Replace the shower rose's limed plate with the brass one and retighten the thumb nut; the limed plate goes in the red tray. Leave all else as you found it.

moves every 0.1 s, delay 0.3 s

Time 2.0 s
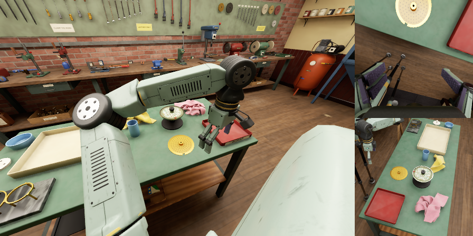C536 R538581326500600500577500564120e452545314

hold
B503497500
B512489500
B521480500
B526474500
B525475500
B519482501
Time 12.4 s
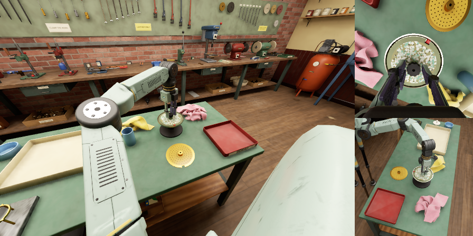C536 R493595394500600500428500431039e451547315

R500501501500556500500
R501500501501555500500
R501500500501556500500
R500500500500555500500
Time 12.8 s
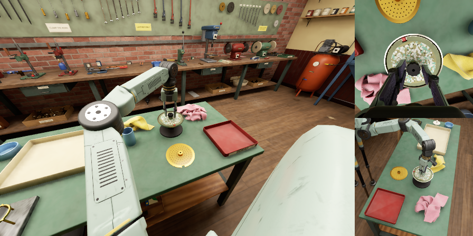C536 R493595394500600499400500509039e451550316

R500500500500554500500
R500500500500554500500
R500500500500554500500
R500501500500555500500
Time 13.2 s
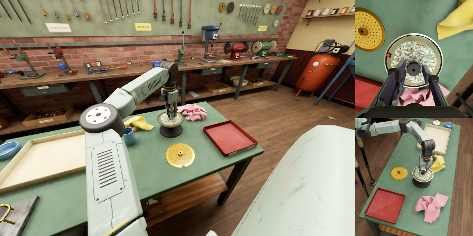C536 R493595394500600500440500580039e451553317

R501501500500555500500
R501500500500556500500
R500499500500556500500
R500500500500551500500
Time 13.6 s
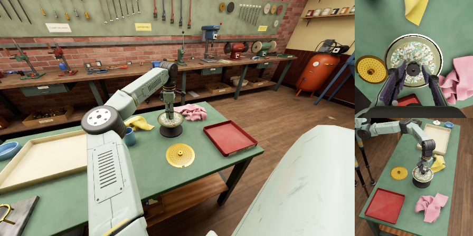C536 R493595394500600500518500598039e450555317

R501500500500531500500
R501500500500511500500
R500500500
R499500500500500500480
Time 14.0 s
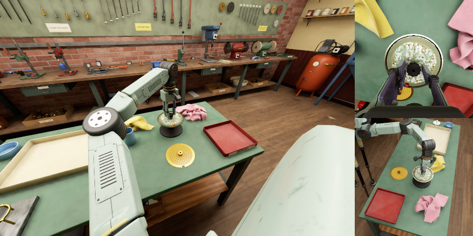C536 R493595394500600500584500554039e451557318

hold
hold
hold
hold
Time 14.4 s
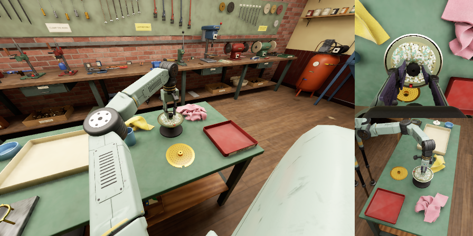C536 R493595394500600500589500545038e451557318

hold
R501500500500496500500
R500500500500477500500
R500500500500456500500
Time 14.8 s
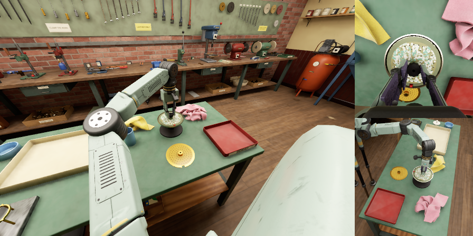C536 R493595394500600500589500545030e451557318

R500500500500446501500
R500500501500446501500
R500500501500445500500
R500500500500445500500
